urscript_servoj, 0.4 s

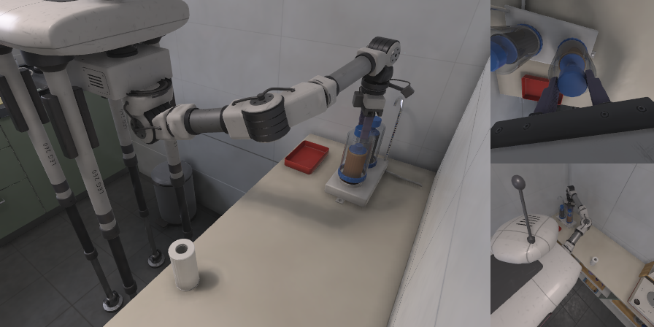R joints 2 104 -81 70 -79 103 -134, 738 341 225, 0 0 -100, 41 -91 0, 43. Torso joints 606. Base. Camera 872 -501 658, -44 69 -58, 84 54 0
servoj([0.0319, 1.8202, -1.4142, 1.2197, -1.3854, 1.8008, -2.3349])
rq_move(156)
set_torso([0.606])
set_base([0.000, 0.000, 0.0000])

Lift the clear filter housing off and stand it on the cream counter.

servoj([-0.0451, 1.9445, -1.3714, 1.0244, -1.3390, 1.9258, -2.4146])
rq_move(178)
